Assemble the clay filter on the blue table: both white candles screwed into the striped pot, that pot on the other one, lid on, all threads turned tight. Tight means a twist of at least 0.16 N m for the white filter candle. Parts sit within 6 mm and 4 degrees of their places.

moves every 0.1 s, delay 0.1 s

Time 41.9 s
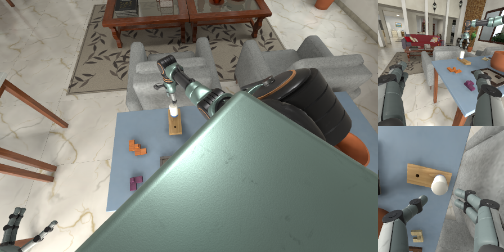C562 R475682395500600500464500593052t500465645i512534646m488534646e522612330 L360667247528509596596499472126t500575645i512426647m488426647e402609190

hold
R501506498t500496500i500503500m500504500
R501514498t500495500i500505500m500505500
R501521497
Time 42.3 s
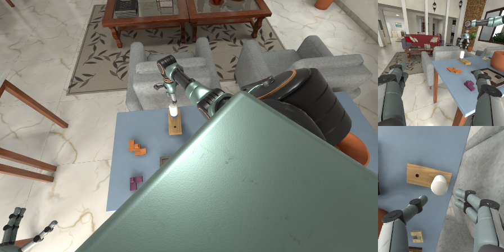C562 R476683395500600500465500593053t500464645i512534646m488535646e522612331 L360668247528509596596498472126t500575645i512426647m488426647e403609190

R501525497
R501524498
R500519499
R501514499
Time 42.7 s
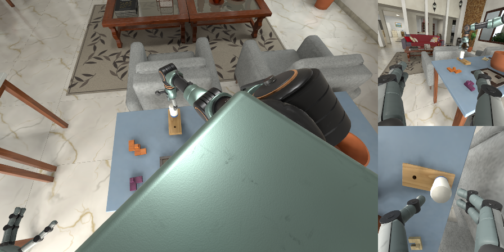C562 R476694394500600500465500594061t500460645i512539646m488539646e518611331 L360667247528509596596499472126t500575645i512426647m488426647e402609190

R501509499
R501504499
hold
hold
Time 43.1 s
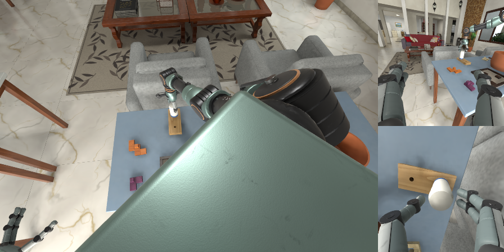C562 R475699393500600500464500593061t500460645i512539646m488539646e516609332 L360667247528509596596498472126t500575645i512426647m488426647e403609190

Rt500504500i500496500m500496500
Rt500505500i500495500m500495500
Rt500505500
Rt500505500i500495500m500495500
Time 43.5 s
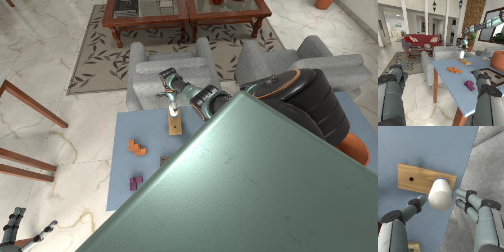C562 R475699394500600500464500593055t500464645i512536646m488536646e516609332 L360667247528509596596498472126t500575645i512426647m488426647e402609190

Rt500505500i500495500m500495500
Rt500505500m500495500
Rt500502500i500495500m500495500
Rt500499500i500496500m500495500
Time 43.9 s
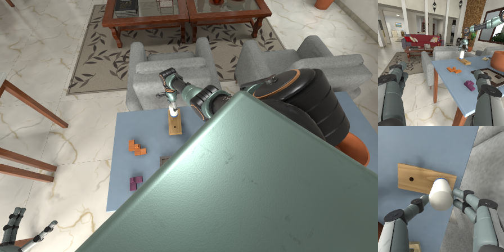C562 R475699394500600500464500593046t500468646i512531646m488531646e516609332 L360667247528509596596498472126t500575645i512426647m488426647e402609190

Rt500501500i500500501m500499500
Rt500507499i500498500m500497500
Rt500513497i500494499m500494499
Rt500516496i500490498m500491498
Rt500513496
Rt500514496i500489497m500488497
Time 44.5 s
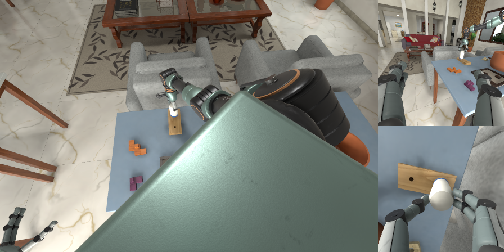C562 R475699394500600500464500593042t500470645i512530647m488530647e516609332 L360667247528509596596499472126t500575645i512426647m488426647e402609190

Rt500513497
hold
hold
R501496499
R501491499
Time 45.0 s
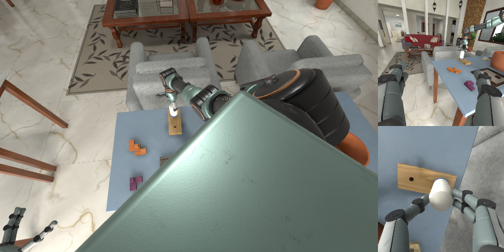C562 R475699394500600500464500593042t500470645i512529646m488529646e516609332 L360667247528509596596498472126t500575645i512426647m488426647e402609190

R502483500
R502477500500499500500
R503474499500494500500
R504476498500487500500
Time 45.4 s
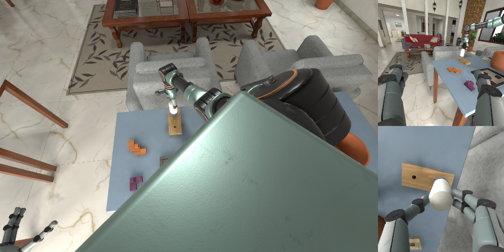C562 R476691394500600500463500593042t500470645i512529646m488529646e519611330 L360667247528509596596498472126t500575645i512426647m488426647e403609190

R506480500500476500500
R507484501500465500500
R508486500500458500500
R508486500500455500500
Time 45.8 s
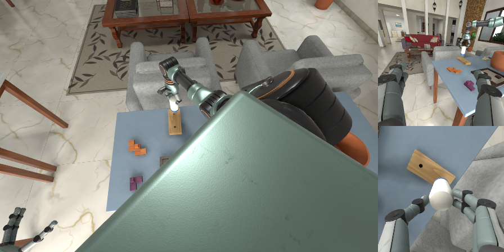C562 R478683394500600500428500570042t500470645i512529646m488529646e524613330 L360667247528509596596498472126t500575645i512426647m488426647e402609190

R509485501500454500500
R509485500500455500500
R508485499500455500500
R508485500500455500500
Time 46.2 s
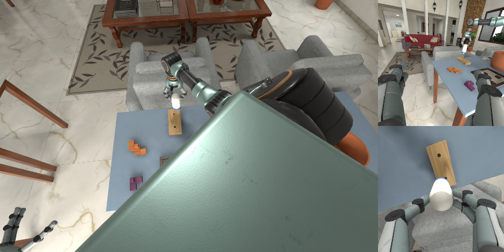C562 R481677394500600500400500507042t500470645i512529646m488529646e529613330 L360667247528509596596499472126t500575645i512426647m488426647e402609190

R508486500500455500500
R508486500500455500500
R508486501500455500500
R508485500500453500500
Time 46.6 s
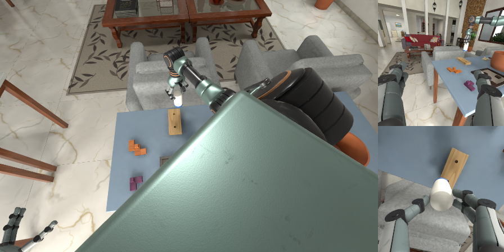C562 R484671394500600500419500442042t500470645i512529646m488529646e533613331 L360667247528509596596498472126t500575645i512426647m488426647e402609190

R509485500500455500500
R509485500500454500500
R508485500500454500500
R508486500500455500500
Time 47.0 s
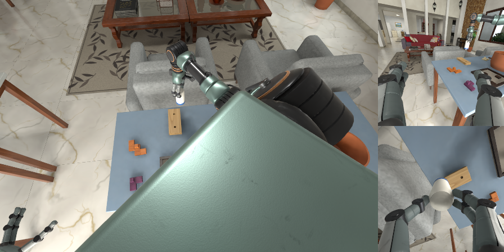C562 R488666395500600500475500403042t500470645i512529646m488529646e537612332 L360667247528509596596499472126t500575645i512426647m488426647e402609190

R508486500500456500500
R507486500500459500500
R506489500500469500500
R504493500500480500500
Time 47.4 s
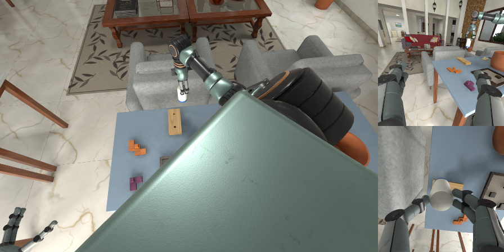C562 R490660395500600500537500407042t500470645i512529646m488529646e541611334 L360667247528509596596499472126t500575645i512426647m488426647e402609190

R503496499500490500500
R501498499
hold
hold
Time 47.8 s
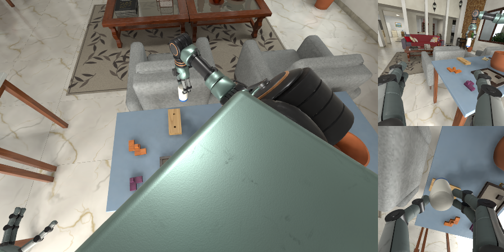C562 R491659395500600500548500413042t500470645i512529646m488529646e542611334 L360667247528509596596499472126t500575645i512426647m488426647e402609190

hold
B496496495
B490490486
B482484476
B474478466
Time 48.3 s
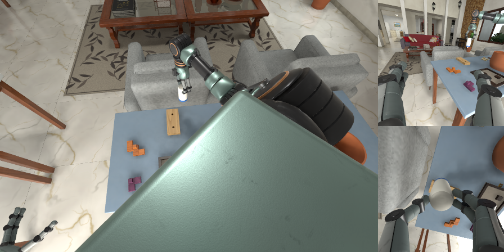C562 R492659395500600500548500412042t500470645i512529646m488529646e544611334 L361668247528508596596498472126t500575645i512426647m488426647e405609190

B467472457
B462467449
B457464443
B452461438
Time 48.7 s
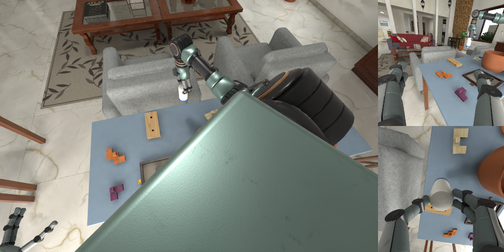C562 R492659395500600500548500412042t500470645i512529646m488529646e543611334 L360668247528509596596499472126t500575645i512426647m488426647e403609190

B451460436
B449459433
B448458431
B449458432
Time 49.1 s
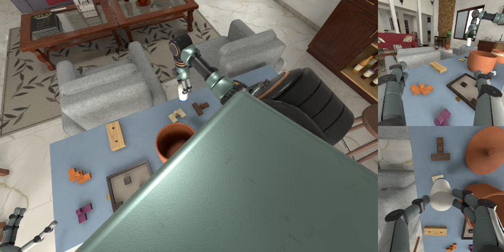C562 R492659395500600500548500412042t500470645i512529646m488529646e542611333 L360667247528509596596498472126t500575645i512426647m488426647e403609189

B450459434
B454462439
B459466446
B463469451
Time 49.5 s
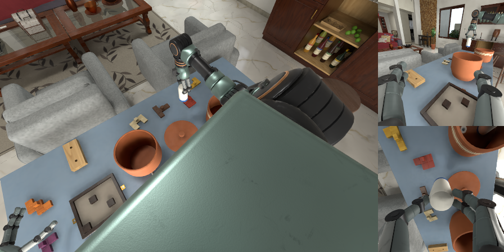C562 R491659395499600499548500412042t500470645i512529646m488529646e540611333 L359667247528509596596499472126t500575645i512426647m488426647e401609189

B469474459
B476479467
B483485477
B491491486
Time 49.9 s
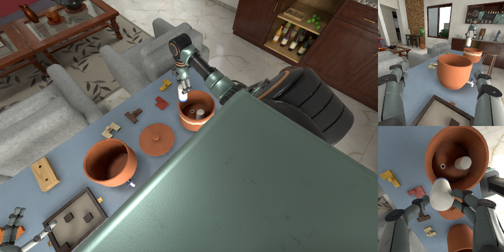C562 R490659395499600500548500412042t500470645i512529646m488529646e540611334 L359667247528509596596499472126t500575645i512426647m488426647e401608190

hold
hold
hold
hold
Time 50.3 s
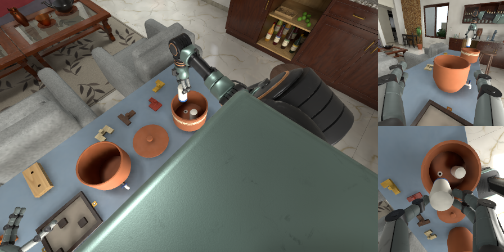C562 R491659395500600500548500412042t500470645i512529646m488529646e540611334 L359667247528509596596498472126t500575645i512426647m488426647e401608190

hold
hold
hold
hold
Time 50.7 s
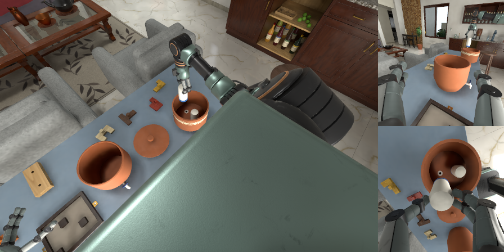C562 R491659395500600500548500412042t500470645i512529646m488529646e541611334 L360667247528509596596499472126t500575645i512426647m488426647e402609190

hold
hold
R506509503500502500500i500491498
R511521507500505500500
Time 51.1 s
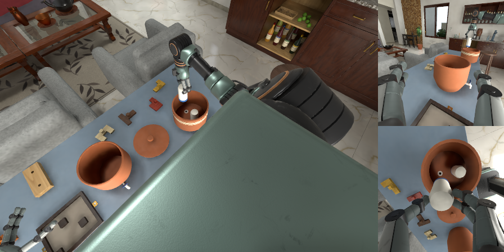C562 R491659395500600500548500412042t500470645i512529646m488529646e542611334 L360668247528509596596498472126t500575645i512426647m488426647e403608190

R511534507500506500500
R507543506501507501500
R503547503501507501500
R501545500501506500500
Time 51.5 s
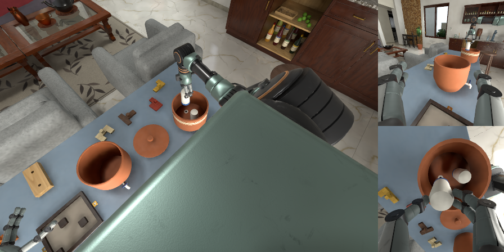C562 R495674398499600500540500408042t500470645i512529646m488529646e540612333 L360667247528509596596499472126t500575645i512426647m488426647e402609190

R500536498500505500500
R500524499500504500500
R501512499
R501502499
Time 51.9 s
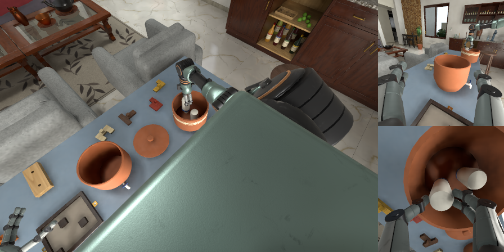C562 R495691399500600499533499406042t500470645i512529646m488529646e535612332 L360667247528509596596498472126t500575645i512426647m488426647e403609190

hold
hold
R500500499
R500502500
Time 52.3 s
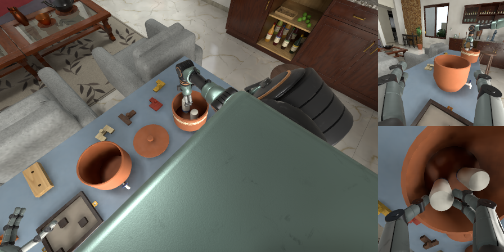C562 R495692399500600500533500405042t500470645i512529646m488529646e534612332 L360667247528509596596499472126t500575645i512426647m488426647e402609190

R500505500501501500500
R501507499501502500500
R501508498500502500500
R501507499
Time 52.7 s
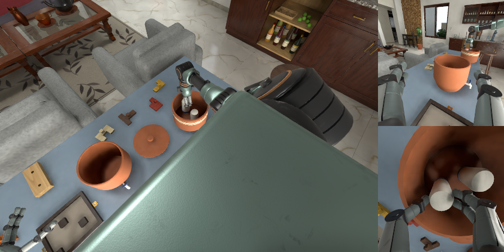C562 R495694399500600500531500405042t500470645i512529646m488529646e533612332 L360667247528509596596498472126t500575645i512426647m488426647e402609190

R501506500500501500500
R501504500
hold
hold
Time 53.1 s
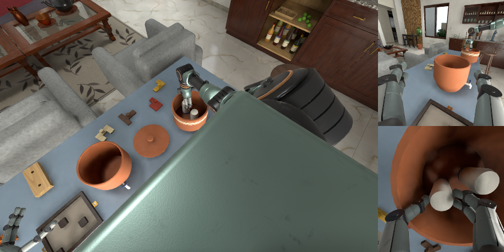C562 R495697399500600500530500405042t500470645i512530646m488530646e531612333 L360667247528509596596499472126t500575645i512426647m488426647e402609190

hold
R500500499500512500500
R500500499500526500500
R500500499500540501500
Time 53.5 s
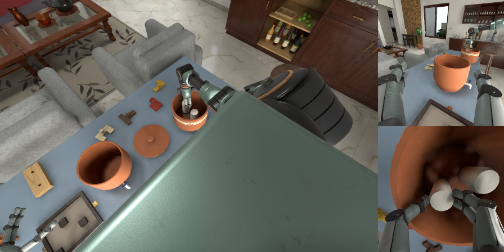C562 R495697399500600500523500403042t500470645i512530646m488530646e531612333 L360667248528509596596499472126t500575645i512426647m488426647e402609191

R500500500500551501500
R500499500500556500500
R500499500500558500500
R500499500500557500500
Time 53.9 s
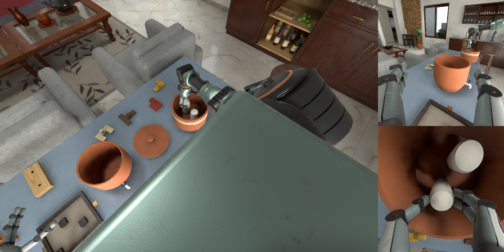C562 R495697399500600500454500411042t500470645i512530646m488529646e531612333 L360667248528509596596499472126t500575645i512426647m488426647e402609191

R500499500501558500500
R500499500501557500500
R500499500500558501500
R500499500500557501500
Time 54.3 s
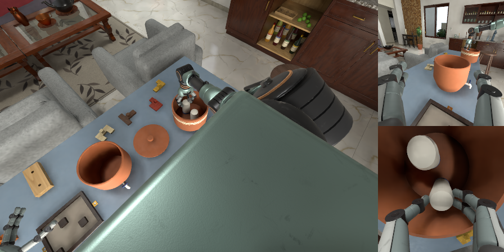C562 R495697399501600501403501477042t500470645i512529646m488529646e531612333 L360667248528509596596499472126t500575645i512426647m488426647e402609191

R501499500500558500500
R501499500501558500500
R501499500501557500500
R501499500500557500500
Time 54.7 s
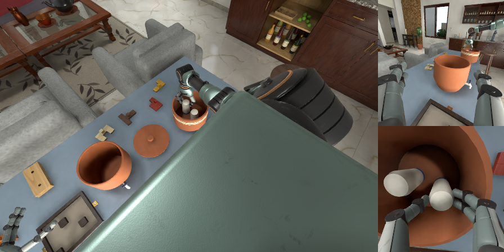C562 R495697398501600500420500560042t500470645i512529646m488529646e531612332 L360667248528509596596498472126t500575645i512426647m488426647e402609191

R501499501500558501500
R501499500500557501500
R501499500500556500500
R501499500500557500500
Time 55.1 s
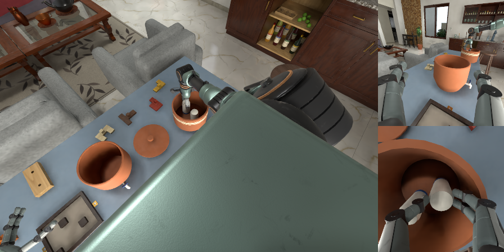C562 R495697398500600500494500600042t500470645i512529646m488529646e531612333 L360667248528509596596498472126t500575645i512426647m488426647e402609190

R501499500501557500500
R501499500501558500500
R501499500500556500500
R501499500500558500500
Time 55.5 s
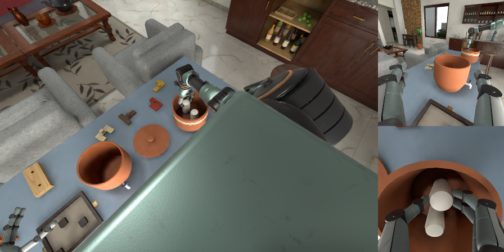C562 R495697399500600500571500570042t500470645i512529646m488529646e531612333 L360667247528509596596498472126t500575645i512426647m488426647e402609190

R501499500500557500500
R501499499500556500500
R501499499500556500500
R501499499500557500500
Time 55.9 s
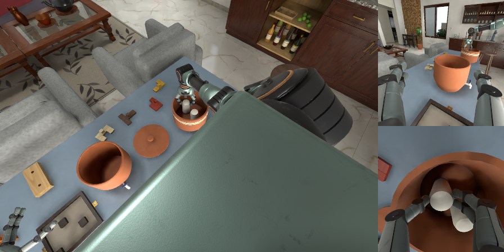C562 R495697399500600500600500491042t500470645i512529646m488529646e531612333 L360667247528509596596498472126t500575645i512426647m488426647e402609190

R500499499500554500500
R500499499500533500500
R500499499500511500500
R500499499500502500500
